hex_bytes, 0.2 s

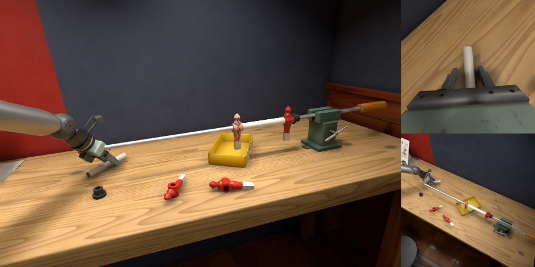R -353 367 760, 30 80 52, 86 1 -50, 49. Base. Camera 383, -2 35 94, 100 7 0

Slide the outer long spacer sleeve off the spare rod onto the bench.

8008008008008008007DE800800800
